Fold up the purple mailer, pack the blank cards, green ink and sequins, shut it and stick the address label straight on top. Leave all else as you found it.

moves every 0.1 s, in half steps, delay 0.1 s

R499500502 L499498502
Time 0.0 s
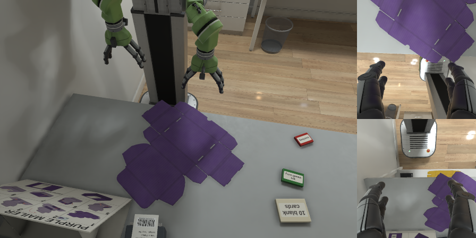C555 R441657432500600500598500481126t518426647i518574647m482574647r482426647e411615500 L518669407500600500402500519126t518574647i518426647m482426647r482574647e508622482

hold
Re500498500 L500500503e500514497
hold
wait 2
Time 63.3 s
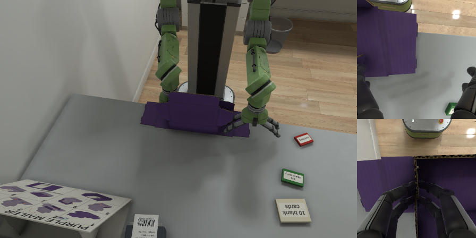C555 R486708400500600499599500484000t519496645i518509645m482506646r482492646e485643477 L565705378509600497598491484126t518600627i518398629m482398629r482602629e573646455

L460502540i500499499
L456504527i500499498
L453508513i500500499
L458508496m500497498
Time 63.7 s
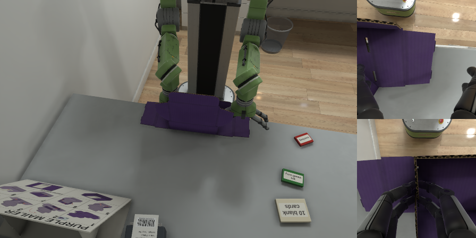C555 R486708400500600499599500484000t519496645i518509645m482506646r482492646e485643477 L557706384509600497598491484126t518600627i518398629m482400630r482602629e571648460

L465508484i500499499
L468510479m500497498
L477506481
L509496501
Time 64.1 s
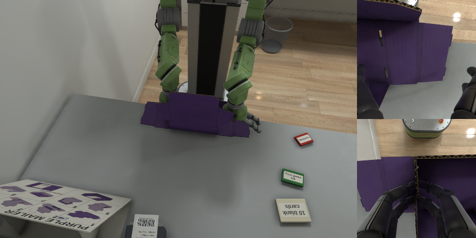C555 R486708400500600499599500483000t519496645i518509645m482506646r482492646e485643477 L549707381509600498598491483126t518600627i518399630m482397628r482602629e567646456

L545488520m500500499e522522528
L573490512
L591494495497500500500
L594500504m500500499
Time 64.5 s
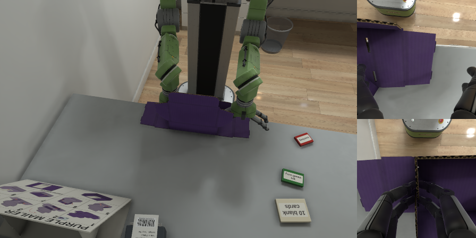C555 R486708400500600499599499483000t518496645i518509645m482506646r482492646e485644477 L561705383508600497598491483126t518600627i518399630m482398629r482602629e571648459

L590502526m500499499
L578502552501500498500
L563500573504500498500
L542498588
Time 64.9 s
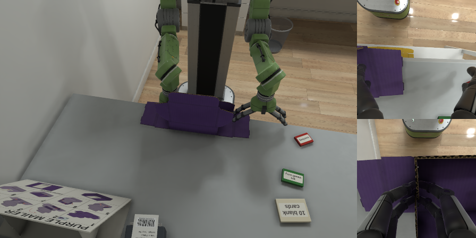C555 R486708400500600499599500483000t518496645i518509645m482506646r482492646e484643477 L579705391508600497598492483126t518600627i518399630m482399630r482602629e578652467

L525496595
L507498592
L493500577
L471504536
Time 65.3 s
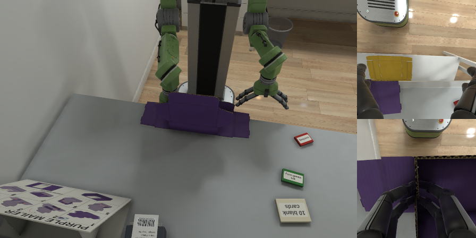C555 R486708400500600499599500483000t518496645i518509645m482506646r482492646e484643477 L584705411508600497598491483126t518600627i518399630m482399629r482602629e580655486

L457508491
L461506459
L471502444
L470500443
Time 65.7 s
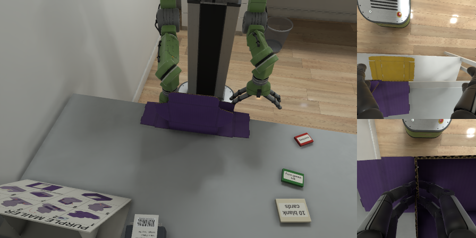C555 R486708400500600499599499483000t518496645i518509645m482506646r482492646e485643477 L577705408509600498598491483126t518600627i518399630m482399630r482602629e579655486

L462500447
L455500453
L451500462500498500500m500497498
L450502471
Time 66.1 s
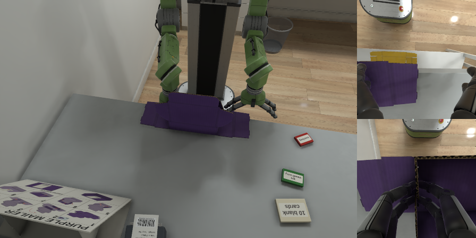C555 R486708400500600499599500483000t518496645i518509645m482506646r482492646e485643477 L569706397509600498598491483126t518600627i518399630m482399630r482602629e577653474

L451502476m500497498
L451504489m500496497
L450506503i500494495
L463506517i500493495m500501500
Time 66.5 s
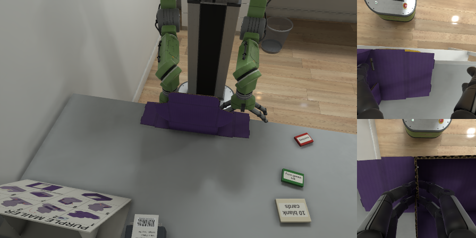C555 R486708400500600499599500483000t518496645i518509645m482506646r482492646e485643477 L557706394509600499598491484126t518600627i518401631m482396627r482602629e572650468

L474506526i500494496
L479506529i500496497
L486504522
L506500495
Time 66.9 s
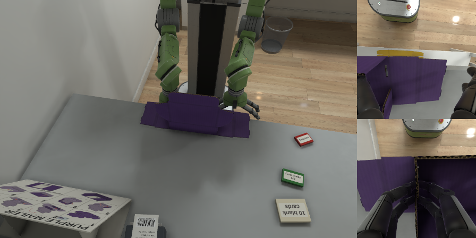C555 R486708400500600499599499483000t518496645i518509645m482506646r482492646e485643477 L552707399509600498598491484126t518600627i518396628m482399629r482602629e571651472

L526494467i500499499
L552492463
L575494476i500501500
L587496487i500502501
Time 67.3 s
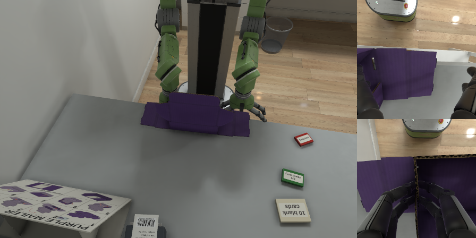C555 R487708400501600499599499484000t518496645i518509645m482506646r482492646e485643477 L561706394509600499598491484126t518600627i518395627m482399630r482602629e573651469

L590500496499498502500i500502501
L589506511500496503500
R497524508 L588510522501496506500
L586512525501496506500
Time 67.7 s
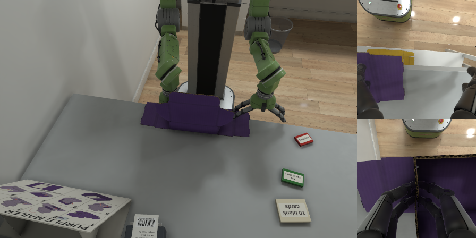C555 R487708400500600499599499484000t518496645i518509645m482506646r482492646e485643477 L580707394506600499599494485126t518600627i518399630m482399630r482602629e579652471

L586512525501494506500
L586512525502494504500
L581512525502494504500
L548506515
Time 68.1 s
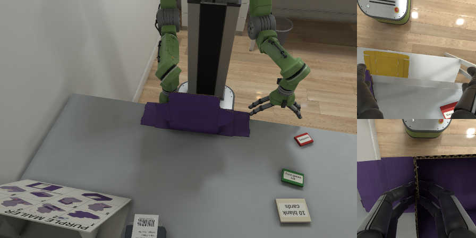C555 R487708400500600499599499484000t518496645i518509645m482506646r482492646e484643477 L600709400500600500599500489126t518600627i518399630m482399630r482602629e584653475

L514502505
hold
hold
L497498498
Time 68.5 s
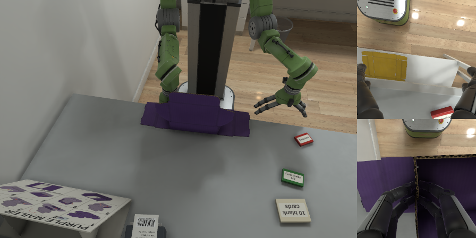C555 R486708400500600499599499484000t518496645i518509645m482506646r482492646e484643477 L604710402500600500600500490126t518600627i518399630m482399630r482602629e586653476

hold
L490510500
L476526505500498500500
L469538509
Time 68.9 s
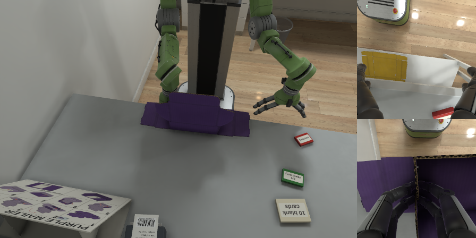C555 R487708400500600499599499484000t518496645i518509645m482506646r482492646e484643477 L602712402500600500600500490126t518600627i518399630m482399630r482602629e586653476

L464542508
L467526508498498499500
L470500508
L472474504
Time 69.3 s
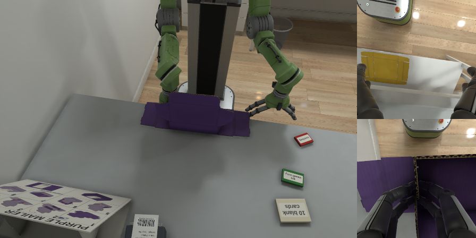C555 R486708400500600499599499484000t518496645i518509645m482506646r482492646e484643477 L596718404501600500600499492126t518600627i518399630m482400630r482602629e583655479

L473456500m500495496
L465448487502506501500t500498501i500502501m500497497r500498501
L452442467500512500500t500496504i500506505m500500499r500494505
L444450461498512499500t500493505i500510507m500505502r500490507
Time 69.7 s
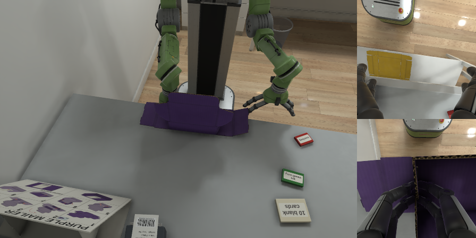C555 R486708400500600499599500484000t518495645i518509645m482506646r482492646e484643477 L590708402499600499599500490126t518599628i518401631m482406635r482600630e583654479

L446460468496508499500t500492506i500512508m500509505r500489508
L445474480494504501500t500493505i500510506m500508504r500490506
L446478483493500502500t500492506i500511505m500509504r500489505
L445484487493500502500t500492506i500510504m500508504r500490504
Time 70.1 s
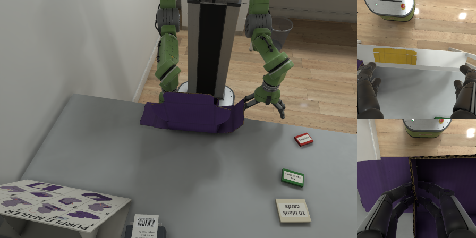C555 R486707400500600499599500484000t518495645i518509645m482505645r482492646e484643477 L578701396500600496599500485126t518590635i518414639m482417640r482588638e580651474

L444490491t500492505i500508503m500508504r500490504
L445494497t500492505i500506503m500507503r500491504
L447496501t500499502i500492498m500491497r500503500
L450494503i500495500m500494499r500504500
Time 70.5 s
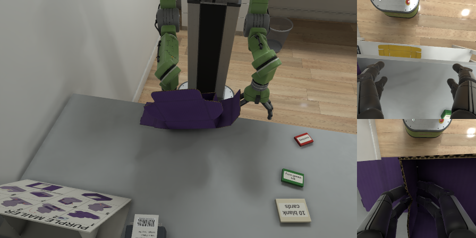C555 R486707400500600499599500484000t518494646i518507644m482504645r482491646e484643477 L567698394499600493599500485126t518580642i518426645m482427645r482576643e578650474

L456492505i500498500m500496499r500500501
L466484505t500497501i500512505m500510504r500487506
L480470503t500493503i500518507m500516506r500481508
L489460502i500519506m500517505r500481506
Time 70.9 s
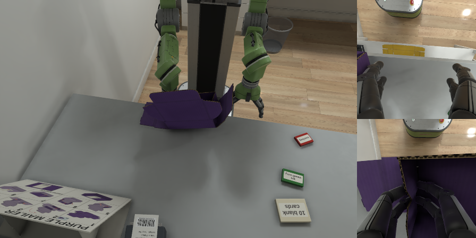C555 R486707400500600499599500484000t519494646i518507644m482504644r482490646e484643477 L559695395499600493599500485126t518580643i518426646m482428647r482574646e575649473

L493456500t500494502i500515503m500514503r500485503
L493456500t500498501i500510500m500509500r500489500
L490456500t500496502i500508500m500507500r500492500
L483464503t500494503i500506498m500506498r500494499
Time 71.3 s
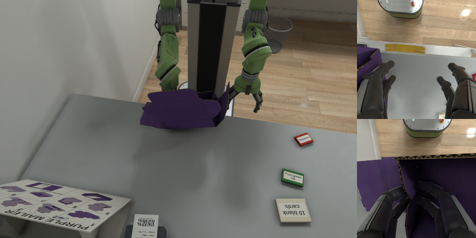C555 R486707400500600499599500484000t519494646i518507644m482504644r482490646e484643477 L557685396499600493599500485112t518574646i518446650m482446650r482555650e574645472

L475478504500500503500t500491504i500505499m500506499r500494499
L470488503501500506500t500493502i500504498m500504498r500494498
L468494504502500507500t500491501i500504499m500504499r500494499
L468500504501500508500t500493499i500503498m500504498r500495498e495504496
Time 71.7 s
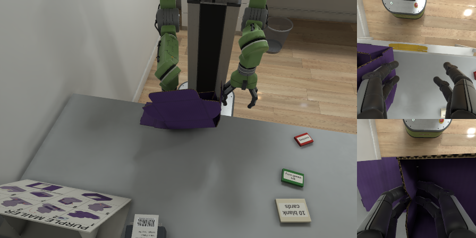C555 R486707400500600499599500484000t519494646i518507644m482504644r482490646e484643477 L552681396496600493599503485093t518564649i518455649m482454649r482547649e573643471

Re501512506 L470508503503500510500t500490499i500504499m500505499r500495499e497510498
L475512504503500510500t500491499i500503499m500505499r500495499
L475512504502500511500t500496498i500486498m500490499r500510499
L475514504502500511500t500496498i500486498m500492499r500508499
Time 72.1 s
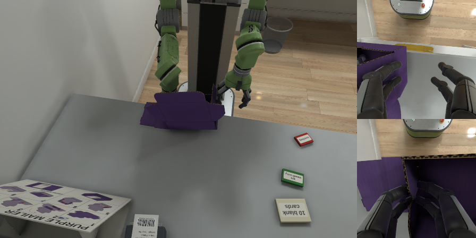C555 R486707400500600499599500484000t519494646i518508644m482504645r482490646e484644477 L545682397489599495598510485075t518552648i518461647m482459647r482541647e572644471

L475514504500500510500t500497499i500486498
L475516504500500510500t500494500i500495500m500499500r500498500
L473520503503500510500m500496500
L479518502502500507500t500494500i500503501m500504500r500495500
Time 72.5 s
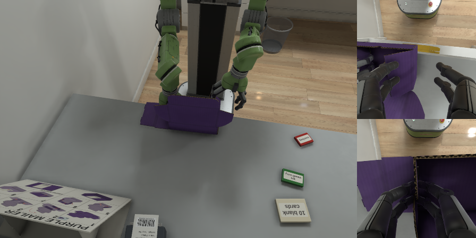C555 R486707400499600499599500484000t519494646i518508645m482504645r482491646e485644477 L541685398482598495597517485076t518547647i518455646m482455647r482548647e573645472

L480516503501500508500t500495500i500503501r500495500
L482518504500500507500t500495500i500505500m500505500r500495500
L483516503501500506500t500495500m500505500r500495500
L483516503t500495500i500505500m500505500r500495500
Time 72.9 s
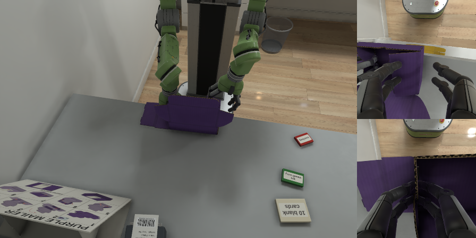C555 R486707400500600499599500484000t519495646i518508645m482504645r482491646e485644477 L536689399476597496596523485063t518541647i518462646m482459647r482542647e573647472

L483516503t500495500m500505500r500495500
L486516502498500499500t500495500i500504501m500505500r500495500
L490514503t500495500i500502501m500505500r500495500
L494510501499500494500t500495500i500504501m500505500r500491500
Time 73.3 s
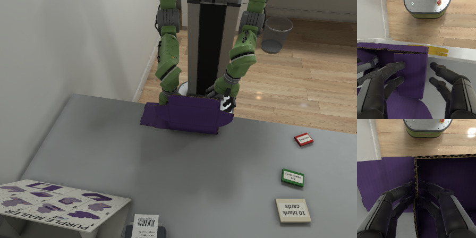C555 R486707400500600499599500484000t519495646i518508645m482504645r482491646e485644477 L533692399476597497596524485049t518535647i518470646m482465647r482536647e572648472

L501506498498500489500t500495500i500503501m500505500r500495500
L506504499497500488500t500494500i500504501m500509500r500491500
L508504499498500489500t500494500i500505500m500505500r500495500
L506510499498500489500t500494500i500506500m500505500r500495500
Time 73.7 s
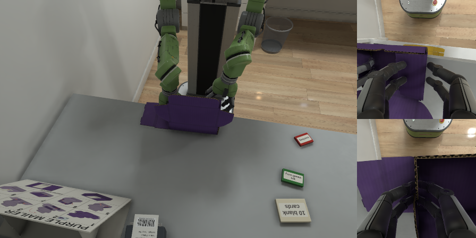C555 R486707400500600499599500484000t519495646i518509645m482504645r482491646e485644477 L534693399482598495597517484041t518528647i518471647m482472647r482528647e571648472

L501522498498498486500t500498499i500504499m500502499
L498530499496498485500t500496498i500509497m500507498r500494498
L498532499496500485500t500493498i500513496m500511497r500489497
L498534499498500486500t500494498i500510497r500491497
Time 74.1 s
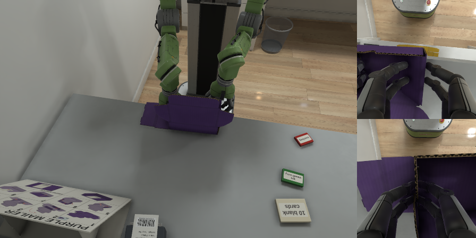C555 R486707400500600499599500484000t519495646i518508645m482504645r482491646e485644477 L534697399492600494599507485033t518524646i518475646m482478645r482524646e569648472

L497534500498500489500t500497499i500505499m500503499r500495499
L496528502t500497499r500495498
L499518502500500497500t500497499i500501500m500501500r500493498
Lt500496499i500502500m500503500r500492498
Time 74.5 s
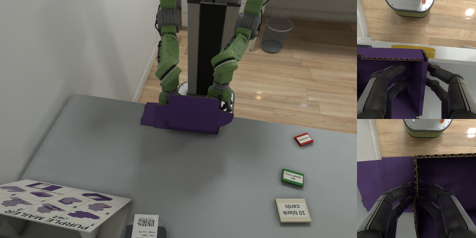C555 R486707400500600499599500484000t519495646i518508645m482504645r482491646e485644477 L534702399499600493599500485024t518521645i518481644m482482644r482521645e568649472

L497506500t500496499i500503500m500504499
Li500503500
hold
hold
